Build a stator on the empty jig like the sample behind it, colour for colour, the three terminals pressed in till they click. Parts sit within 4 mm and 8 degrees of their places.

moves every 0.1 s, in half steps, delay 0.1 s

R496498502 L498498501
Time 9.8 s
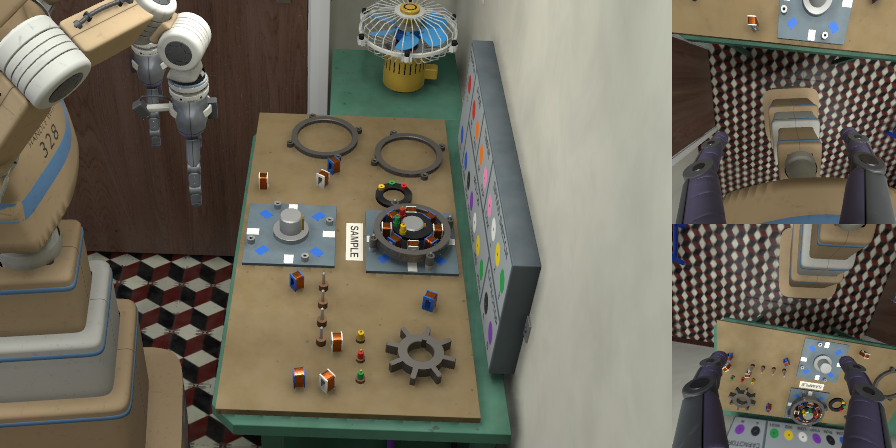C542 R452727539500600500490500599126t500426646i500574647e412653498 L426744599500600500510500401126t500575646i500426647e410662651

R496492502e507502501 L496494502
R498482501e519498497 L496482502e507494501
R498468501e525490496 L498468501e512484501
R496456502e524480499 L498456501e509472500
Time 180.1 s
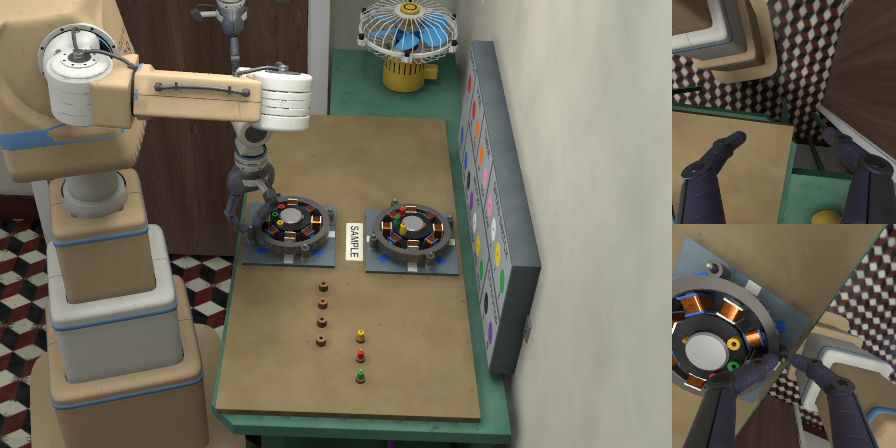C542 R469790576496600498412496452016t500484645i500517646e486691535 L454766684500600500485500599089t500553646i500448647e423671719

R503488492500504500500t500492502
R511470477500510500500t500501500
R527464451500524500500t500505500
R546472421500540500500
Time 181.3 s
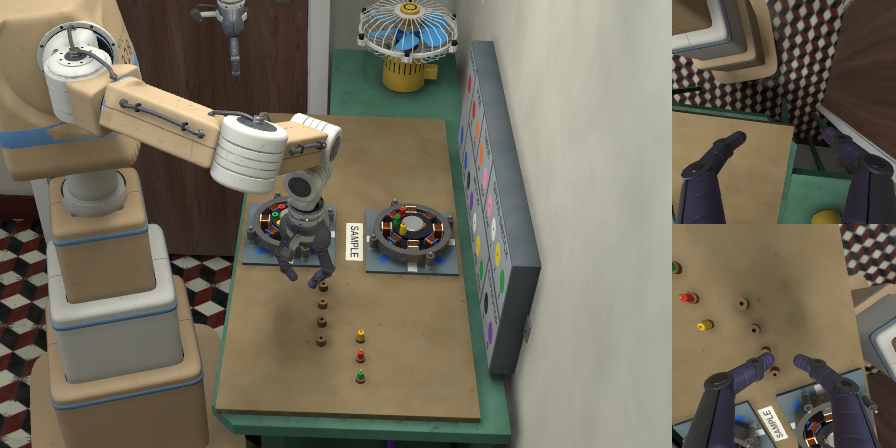C542 R498783531497600501412497548021t500481646i500519646e476684491 L454766683500600500485500599089t500553646i500448647e423671719

R562508397496572497500
R564510396498568496500
R559512403498558496500
R550514417497546499500
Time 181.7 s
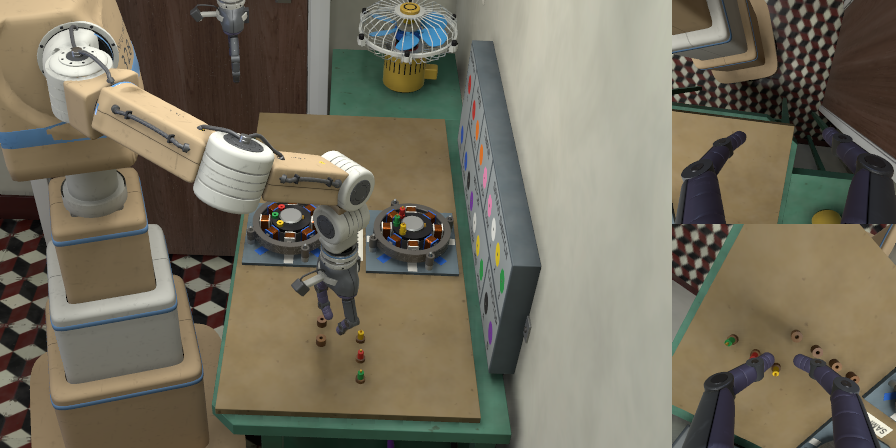C542 R512786508499600501450499587021t500481646i500519646e472687486 L454766683500600500485500599089t500553646i500448647e423671719

R538516438497532499500
R523520462496520497500
R512518480498510496500
R504506494499504498500
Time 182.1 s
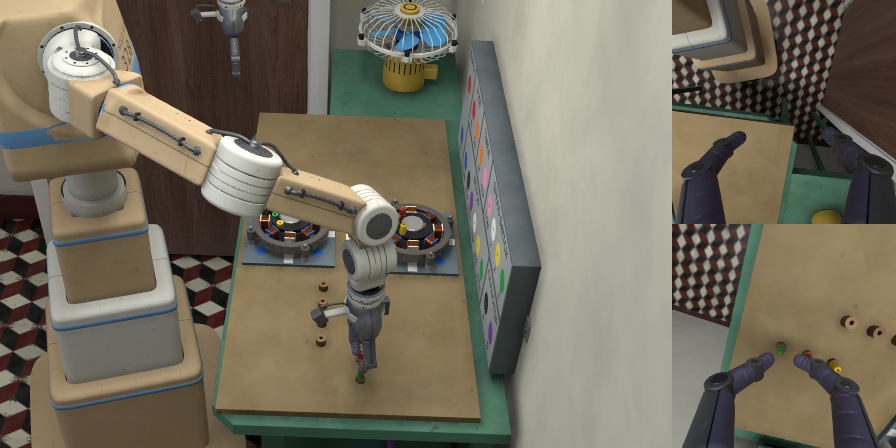C542 R521790493499600500475499597021t500481646i500519646e474691490 L454766683500600500485500599089t500553646i500448647e423671719

R498498501
hold
hold
hold
hold
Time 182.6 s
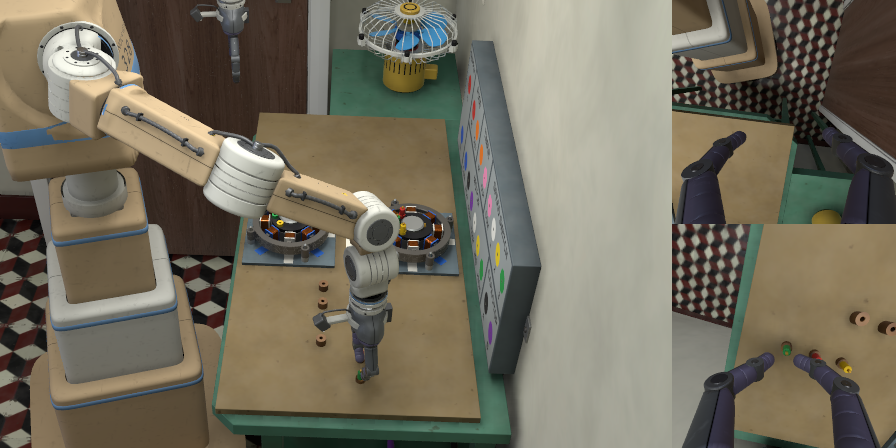C542 R522792492500600500477500597021t500481646i500519646e475693491 L454766683500600500485500599089t500553646i500448647e423671719

R496496504
R495496507
hold
hold
R496512500
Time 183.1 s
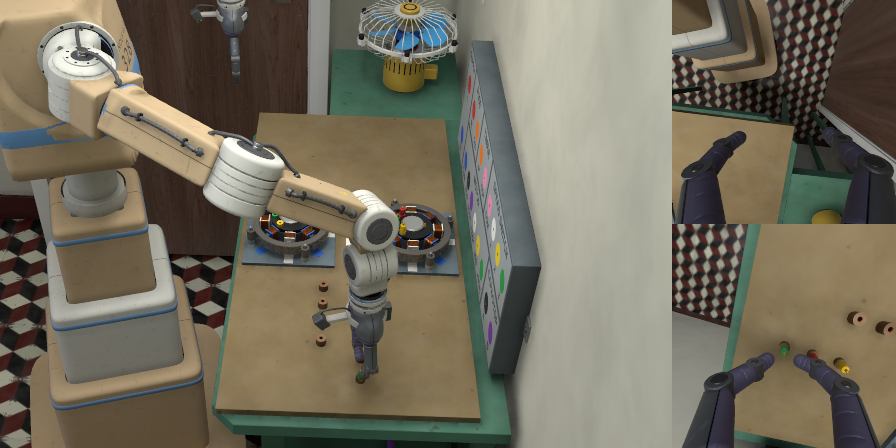C542 R522792493500600500477500597021t500481646i500519646e475692491 L454766683500600500485500599089t500553646i500448647e423671719

R494526501
R494524501
R496514502
R496506502
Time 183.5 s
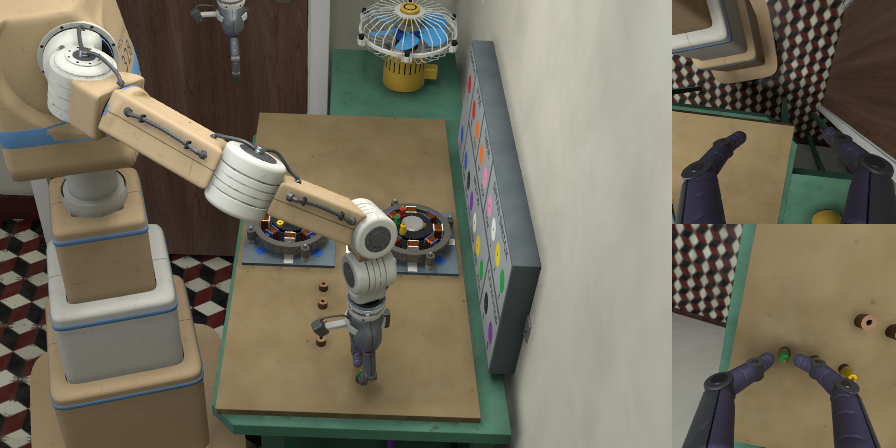C542 R521796492500600500477500597021t500481646i500519646e475696492 L454766683500600500485500599089t500553646i500448647e423671719

hold
hold
hold
Rt500506500i500495500
hold
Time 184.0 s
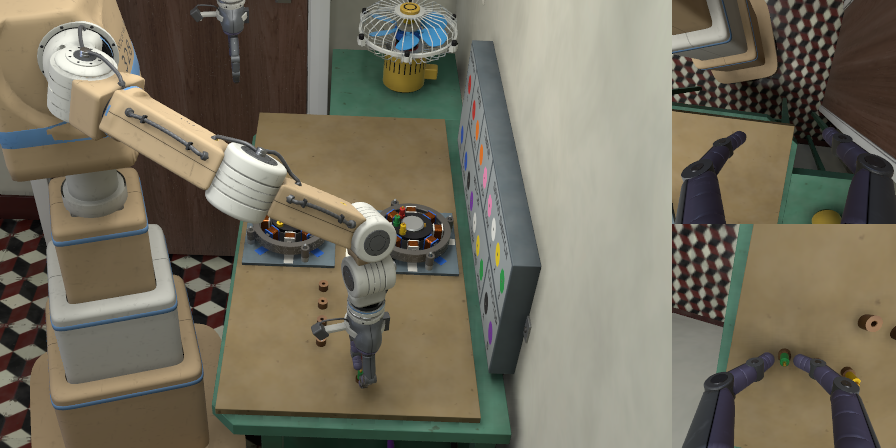C542 R521798492500600500477500597021t500481646i500519646e475696493 L454766683500600500485500599089t500553646i500448647e423671719

Rt500506500i500495500
Rt500506500i500495500
Rt500506500i500495500
Rt500502499i500498499
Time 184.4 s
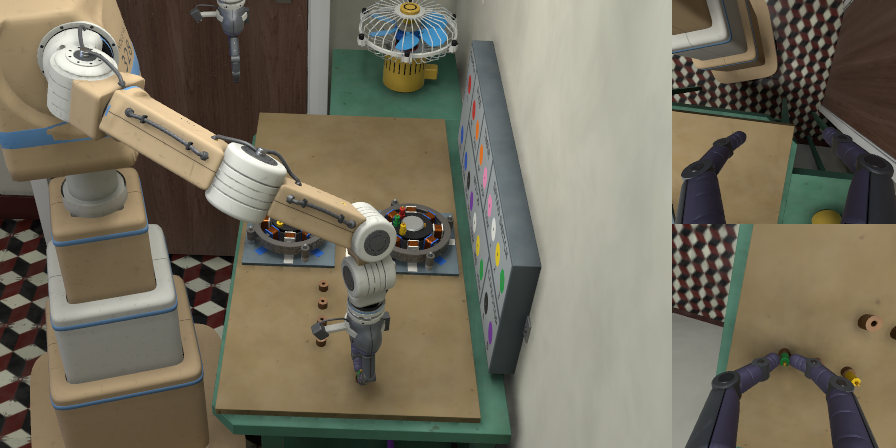C542 R521798492500600500477500597009t500488647i500514647e475696493 L454766683500600500485500599089t500553646i500448647e423671719

Rt500504497i500493496
Rt500507496i500488495
R496494502t500509496i500487495
R496490502
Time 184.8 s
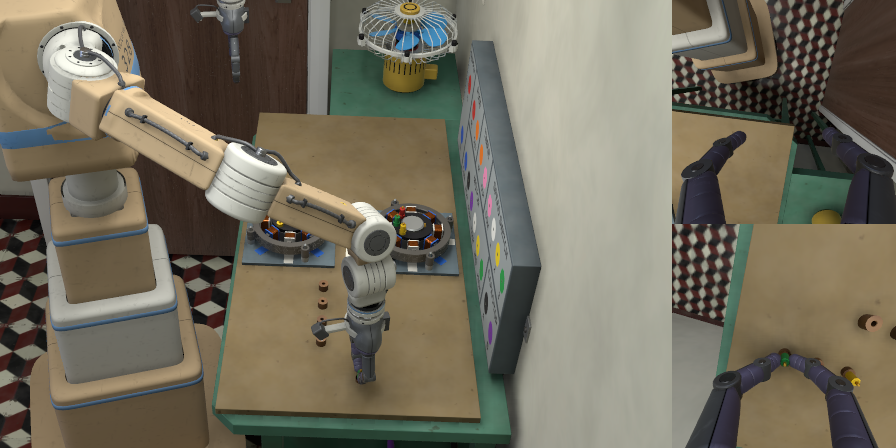C542 R521798492500600500477500597006t500489646i500512646e475696493 L454766683500600500485500599089t500553646i500448647e423671719

R496490502
hold
hold
R496490502
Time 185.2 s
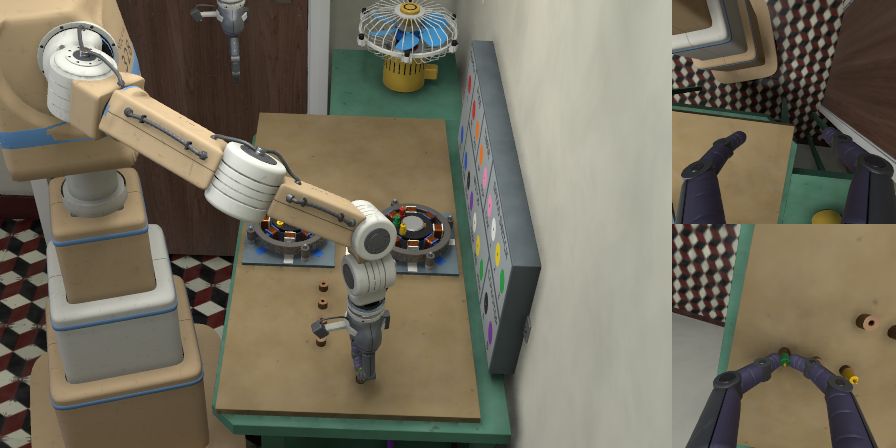C542 R521797492500600500477500597006t500489646i500512646e475696492 L454766683500600500485500599089t500553646i500448647e423671719

R496484502
R496482502
R496478504
R489468514500494500500
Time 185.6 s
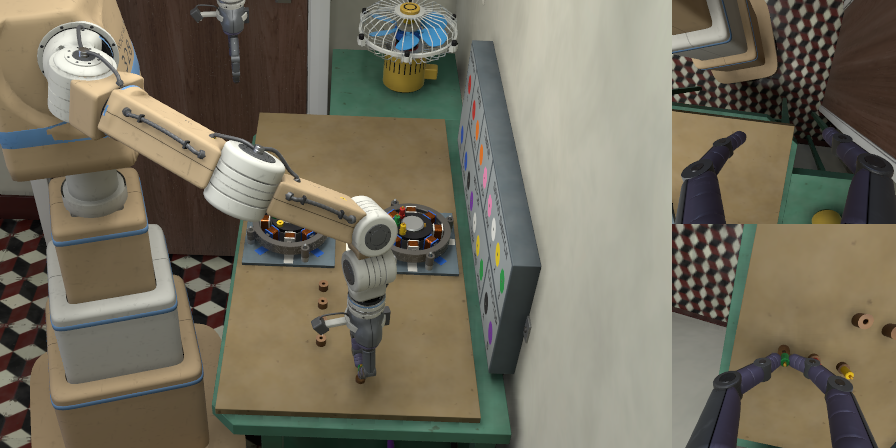C542 R521794493500600500477500597006t500489646i500512646e475694491 L454766683500600500485500599089t500553646i500448647e423671719

R484460530500488500500e496466487
R474462555500478500500
R462468575500470500500
R460472581500466500500
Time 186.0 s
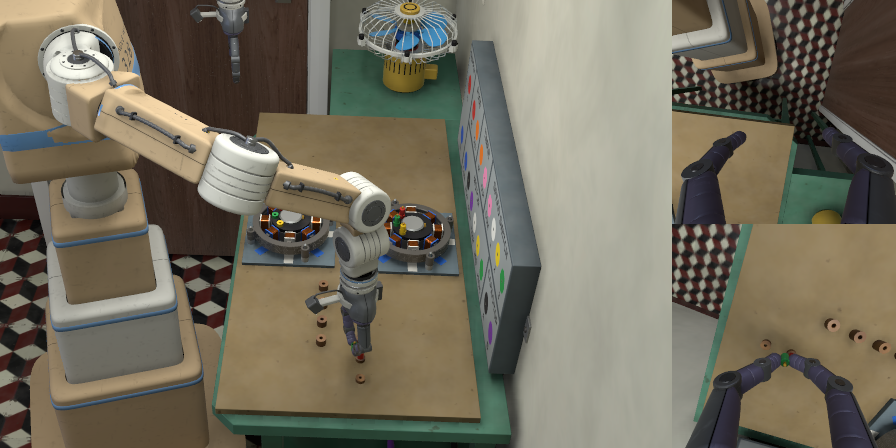C542 R517787501501600500465500594006t500489646i500512646e473688488 L454766683500600500485500599089t500553646i500448647e423672719

R463478579501466502500
R465484573501466502500
R468486570501466502500
R467486568501464502500
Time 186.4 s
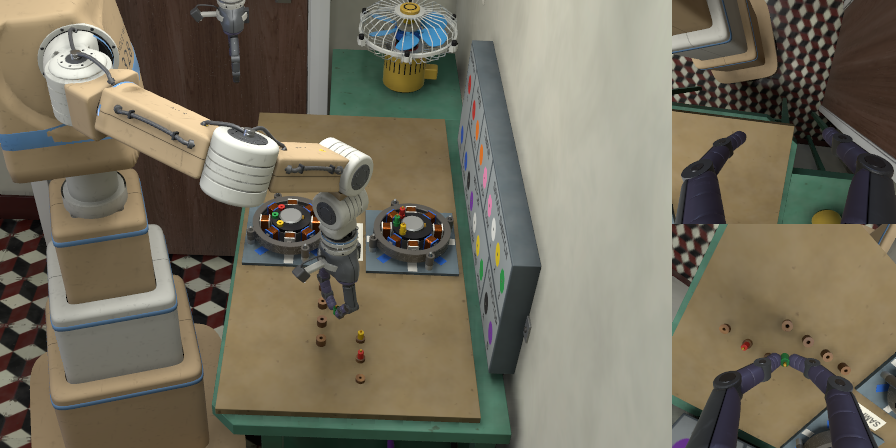C542 R510783518500600500442500581006t500489646i500512646e474685488 L454766683500600500485500599089t500553646i500448647e423671719

R468488565500464500500
R469490563500466500500
R470490564501466502500e522492538
R470490564501466502500e524490544
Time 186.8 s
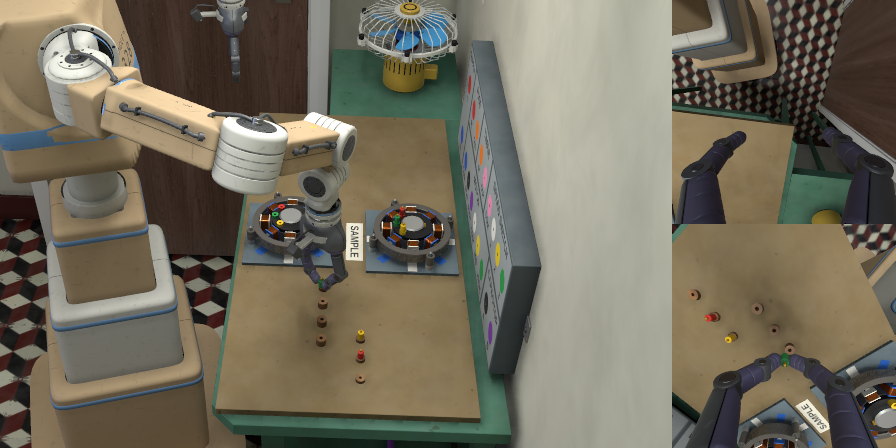C542 R503781532500600500422500563006t500490646i500512646e477684493 L454766683500600500485500599089t500553646i500448647e423671719

R471490562500466500500
R471490562500464500500
R469492563500464500500
R469492563501466502500
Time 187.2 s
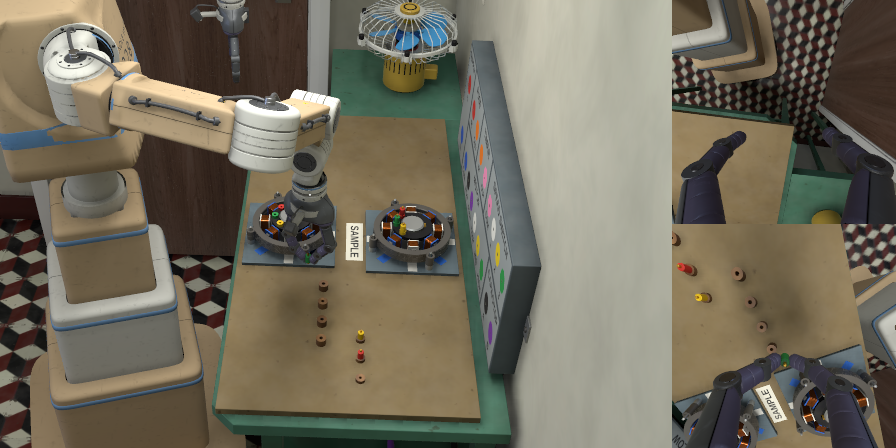C542 R497780546500600499408500540006t500489646i500512646e481683502 L454766684500600500485500599089t500553646i500448647e423671719

R468492565501466502500
R467494568502466499500
R466494571502466499500
R464494576500466500500
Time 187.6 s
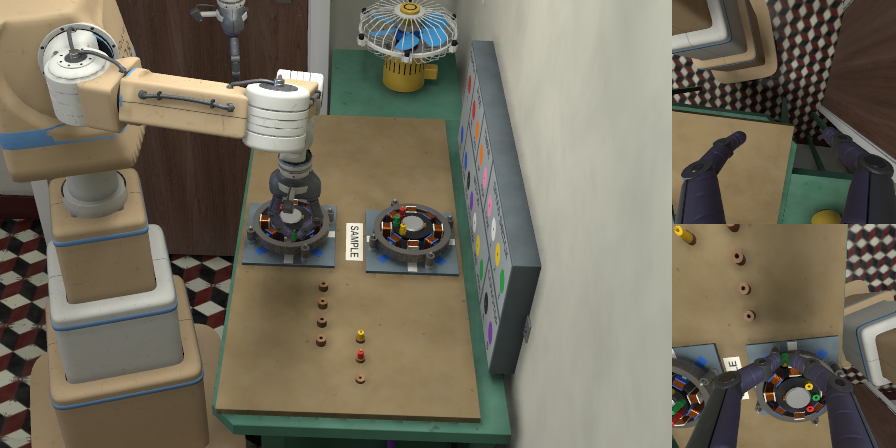C542 R490779561500600500401500514006t500490646i500512646e485683513 L454766684500600500485500599089t500553646i500448647e423671719

R464496576500466500500e509496580
R464500576501470502500
R467504568501474502500
R475512548502482499500
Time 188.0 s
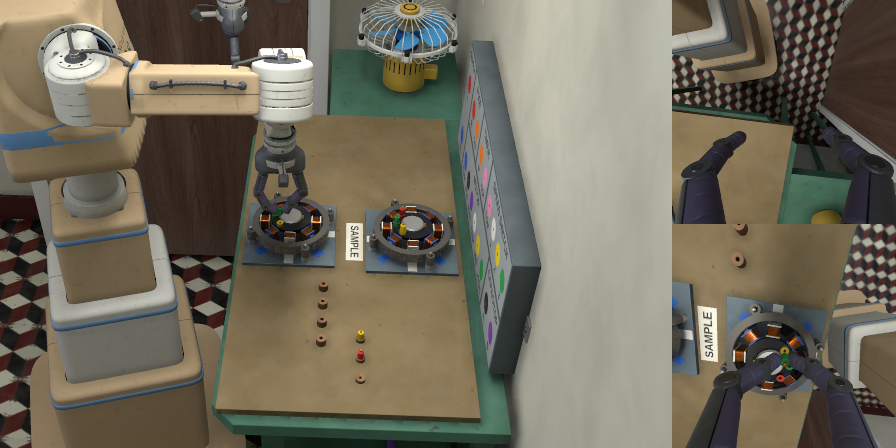C542 R483779578499600500401499490006t500490646i500512646e487683530 L454766684500600500485500599089t500553646i500448647e423671719

R485518528502490499500
R493512508
R497504499
hold
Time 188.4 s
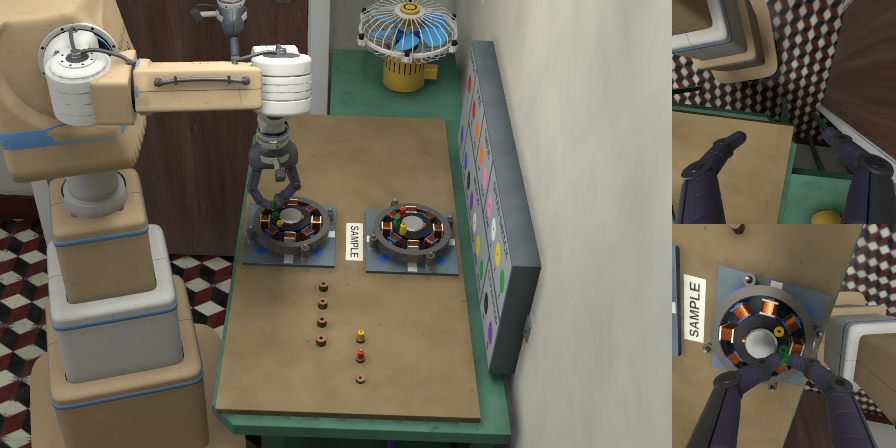C542 R481782584500600500402500483006t500490646i500512646e486685538 L454766684500600500485500599089t500553646i500448647e423671719

hold
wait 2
R498498496
R499498494
hold
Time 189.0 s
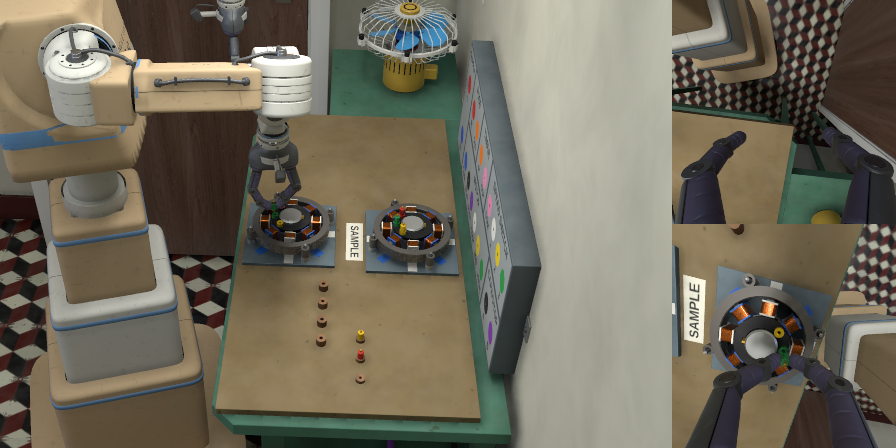C542 R481782584500600500401500483006t500490646i500512646e486686538 L454766684500600500485500599089t500553646i500448647e423671719

hold
hold
R499504498
R502510499501500502500
R502512499
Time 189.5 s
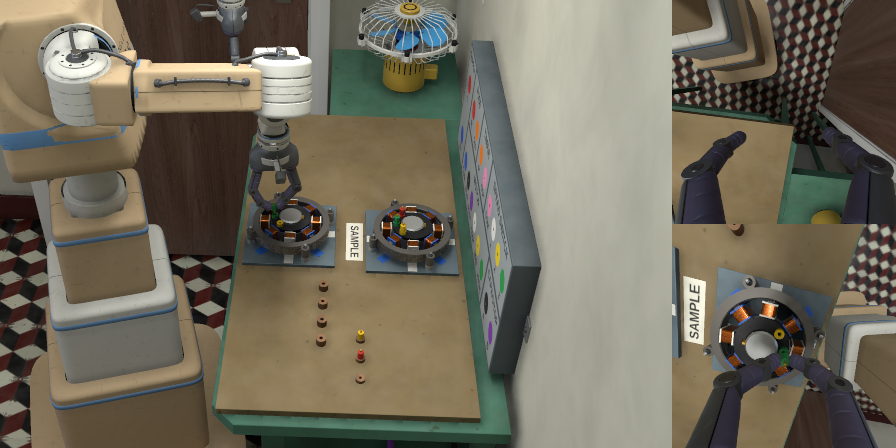C542 R481783583500600500401500483006t500490646i500512646e486686538 L454766684500600500485500599089t500553646i500448647e423671719

R499510498501500502500
hold
hold
hold
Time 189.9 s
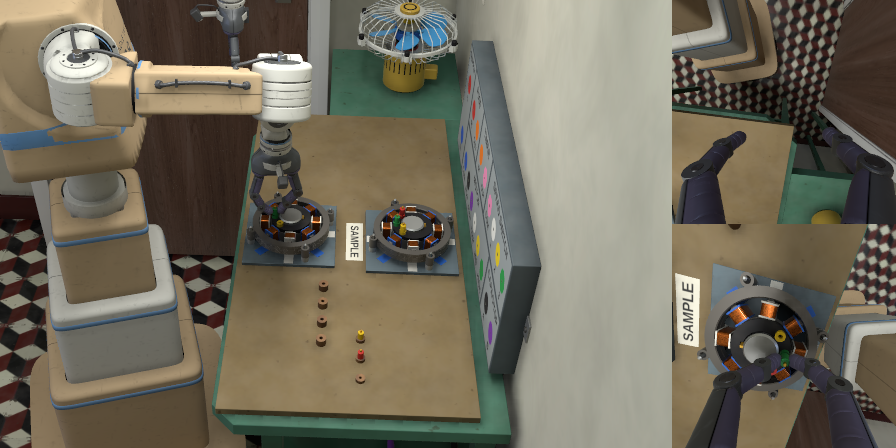C542 R481785584498600501401498483006t500490646i500512646e486688537 L454766684500600500485500599089t500553646i500448647e423671719

Rt500504499i500494498
Rt500501500i500499500
Rt500498500i500502500
Rt500496500i500504500
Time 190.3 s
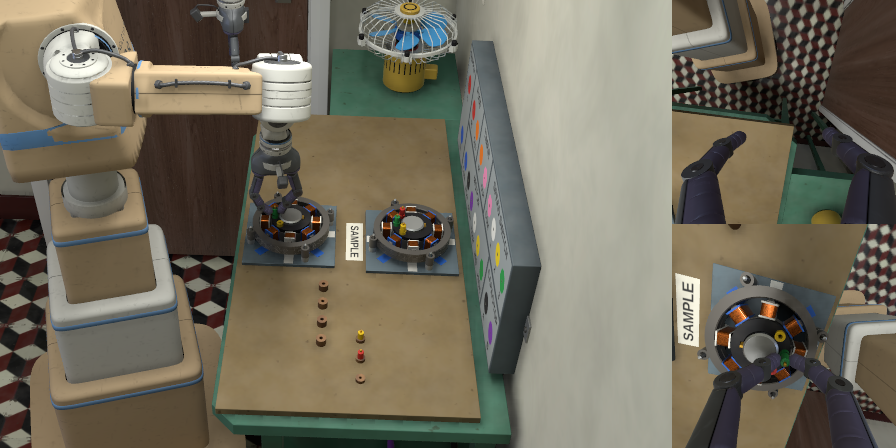C542 R481785584498600501401498483008t500489646i500513647e486688537 L454766684500600500485500599089t500553646i500448647e423671719

hold
Rt500497500i500502500
Rt500498500
hold
R496492497t500499500
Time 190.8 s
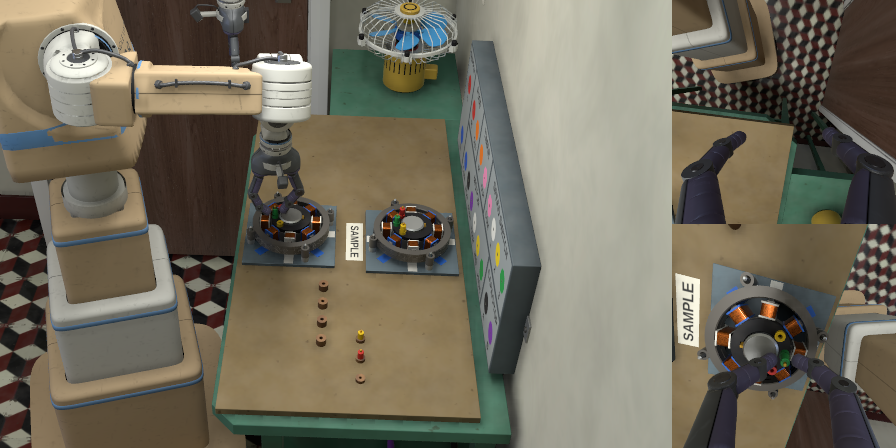C542 R481785584498600501401498483016t500484646i500516647e486688537 L454766684500600500485500599089t500553646i500448647e423671719

R496484497498500496500
R497480499
R497478499
R496482497
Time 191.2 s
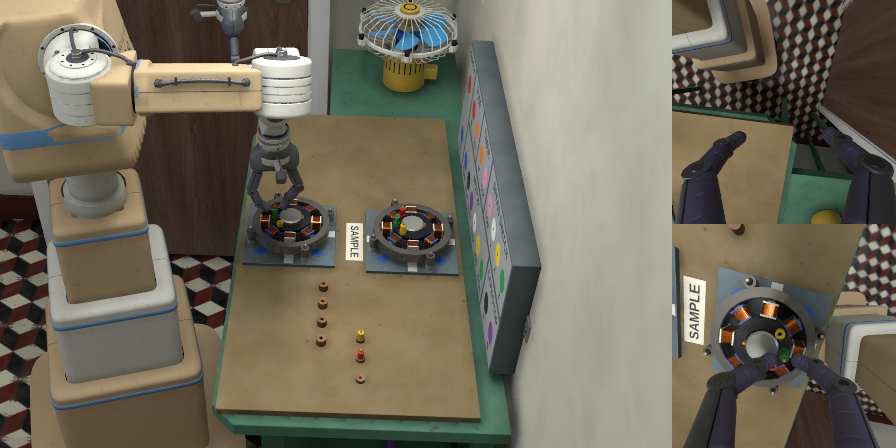C542 R481782584500600500401500483016t500483646i500516647e486686538 L454766684500600500485500599089t500553646i500448647e423671719

R498490496
hold
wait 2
R497496499t500506500i500495500
hold
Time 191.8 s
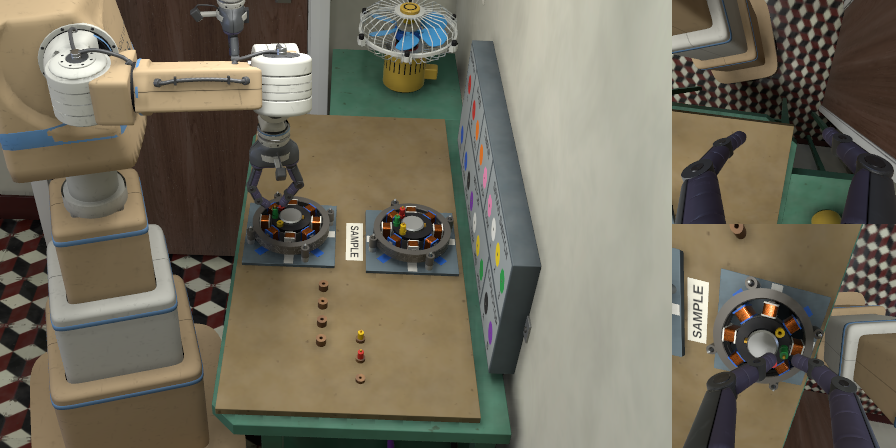C542 R481781583500600500401500483016t500483646i500516647e486685537 L454766684500600500485500599089t500553646i500448647e423671719

Rt500506500i500495500
Rt500506500i500495500
Rt500506500i500495500
Ri500495500
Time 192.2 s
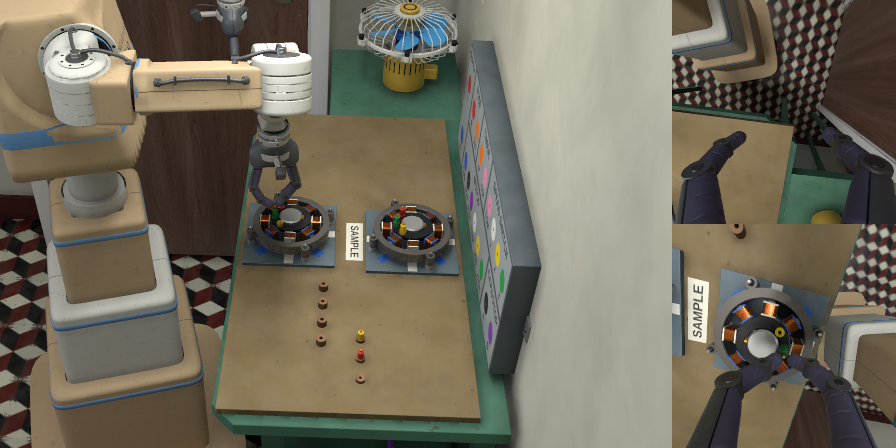C542 R481781584500600500401500483003t500491646i500511647e486685538 L454766684500600500485500599089t500553646i500448647e423671719

R499502498i500495500
R499508498t500512494i500484492
R497512499t500518490i500475485
R496516497t500511495i500486493
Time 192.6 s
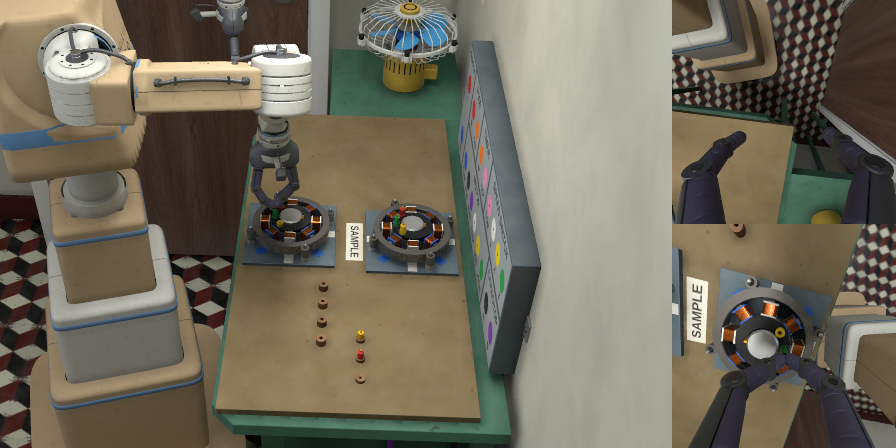C542 R481782584500600500401500483000t500496646i500505646e486685538 L454766684500600500485500599089t500553646i500448647e423671719

R497520495t500506498i500492497
R499520494t500504499i500493498
R498516492
R496508493
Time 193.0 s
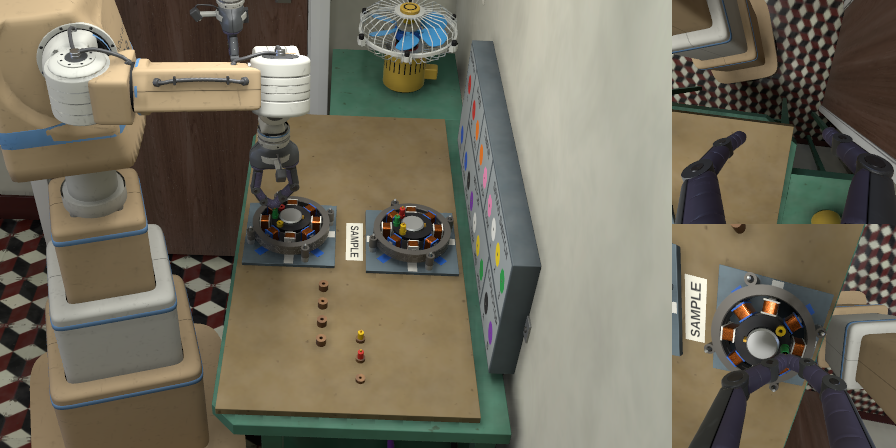C542 R481782584500600500401500483000t500498644i500506645e486686538 L454766684500600500485500599089t500553646i500448647e423671719

R496500493
R496494493
R496492493
hold
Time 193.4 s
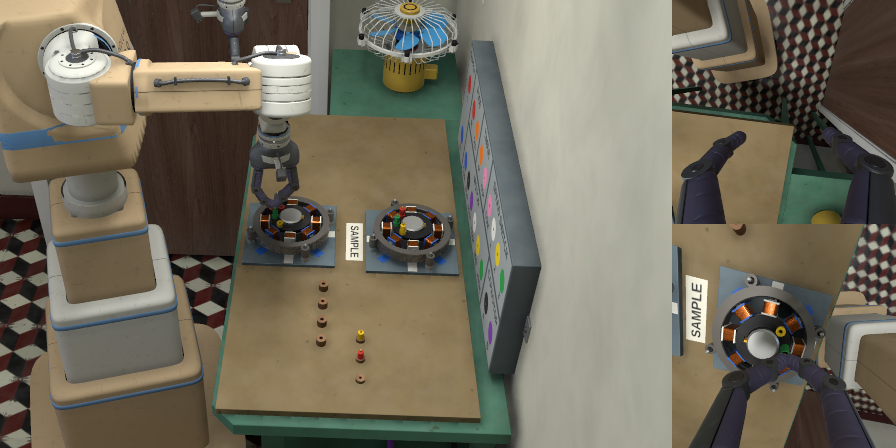C542 R481782584500600500401500483000t500497645i500506646e486685538 L454766684500600500485500599089t500553646i500448647e423672719

Ri500491496
Rt500505497i500489495
Rt500506497
Rt500507496i500487494
Rt500502498i500493496
Rt500493499i500502498
Rt500487501i500509500
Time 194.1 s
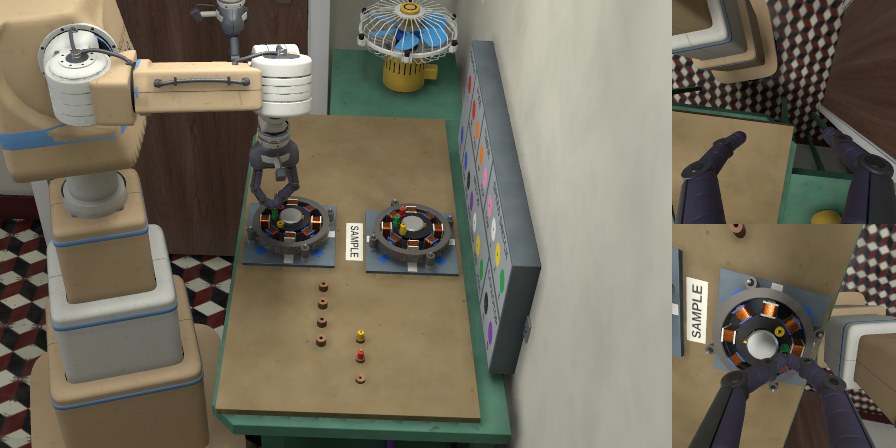C542 R481781584500600500401500483000t500495646i500507647e486685538 L454766684500600500485500599089t500553646i500448647e423671719

Ri500510501
Rt500493501i500508501
hold
hold
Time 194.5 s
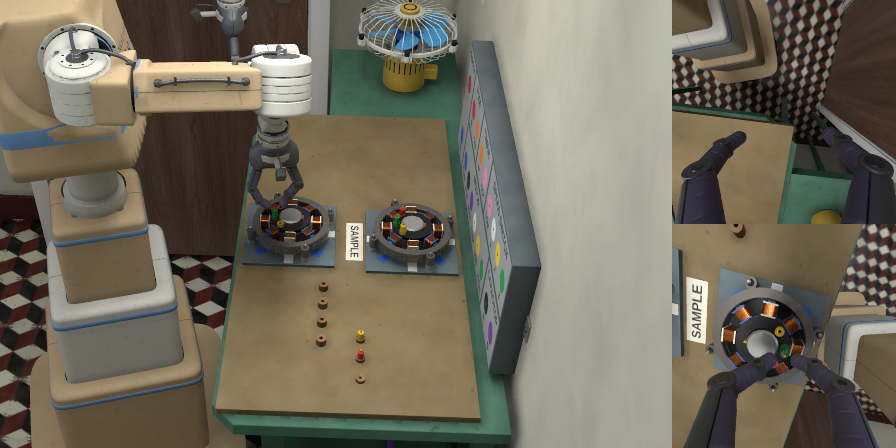C542 R481781584500600500401500483016t500483646i500516647e486685538 L454766684500600500485500599089t500553646i500448647e423671719

hold
R497504499
R497510499
R499516498
R498518496
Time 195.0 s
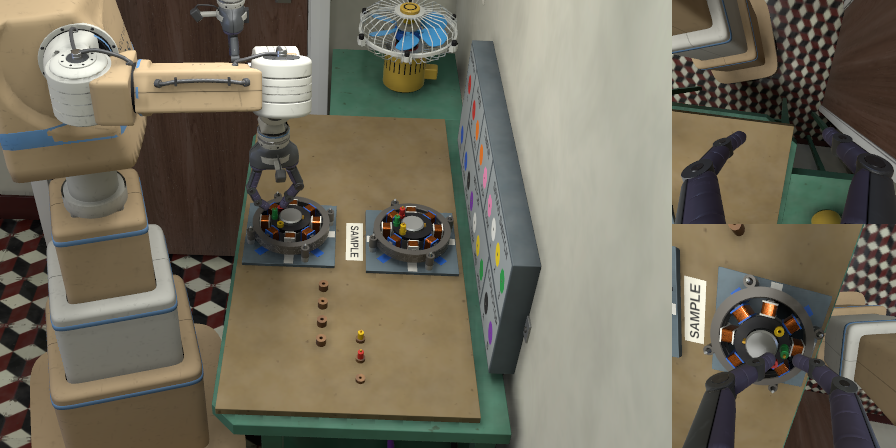C542 R481783584500600500401500483019t500482646i500517647e486686538 L454766684500600500485500599089t500553646i500448647e423671719

R498510496
hold
hold
Rt500506500i500495500
hold
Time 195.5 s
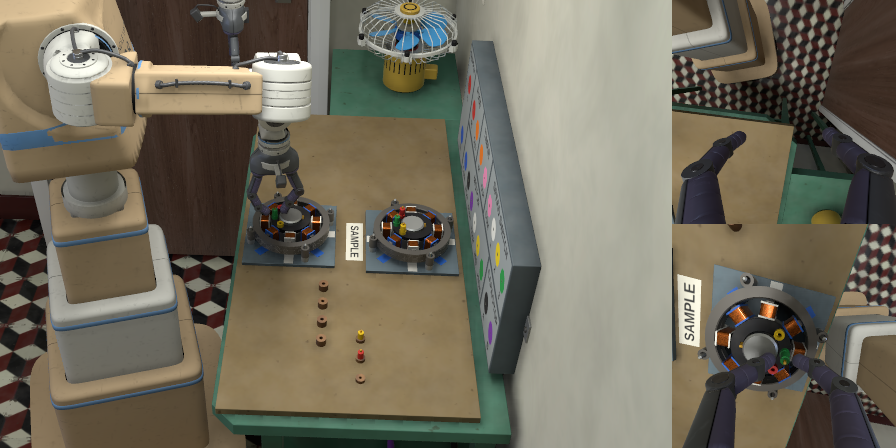C542 R481785584500600500401500483019t500482646i500517647e486688538 L454766684500600500485500599089t500553646i500448647e423671719

Rt500506500i500495500
Rt500506500i500494500
Rt500502499i500498499
Rt500504498i500494497
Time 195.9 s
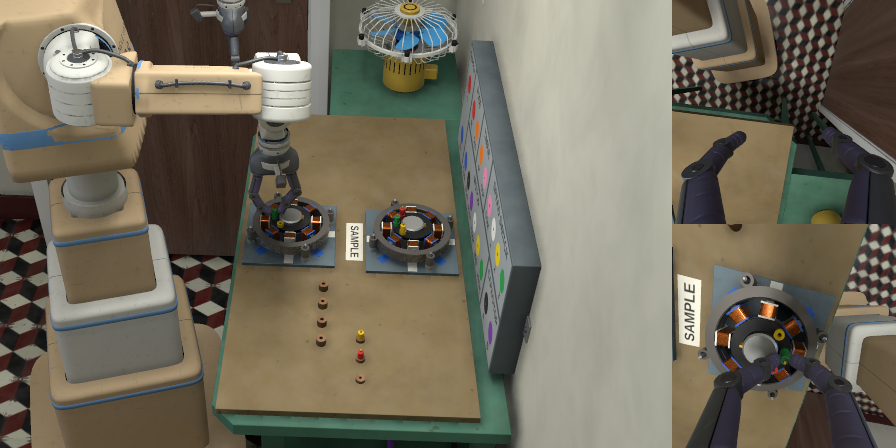C542 R481785584500600500401500483007t500489647i500513648e486688538 L454766684500600500485500599089t500553646i500448647e423671719

Rt500507496i500489495
Rt500509496i500487494
hold
R497496499i500487495
R497494499
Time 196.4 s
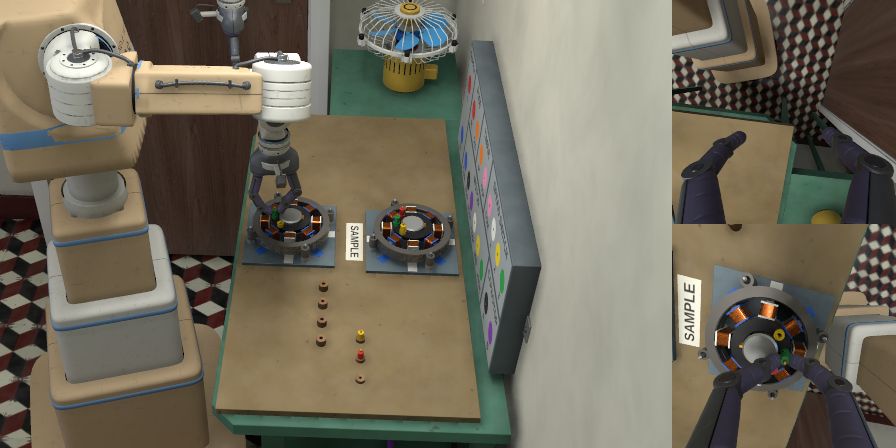C542 R481785584500600500401500483006t500489646i500512646e486688538 L454766684500600500485500599089t500553646i500448647e423671719

hold
hold
hold
R498500496
